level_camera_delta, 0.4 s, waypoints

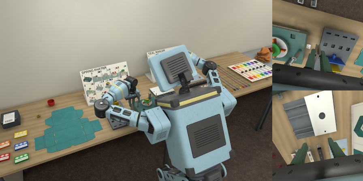R 301 1022 1655, 0 100 -1, -40 1 92, 60. L -47 1068 1307, -1 100 -1, -91 -1 -41, 15. Base. Camera 2002, -1 58 81, 100 1 0

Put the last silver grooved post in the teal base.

R500500500 L579495524500500500491 B500500500
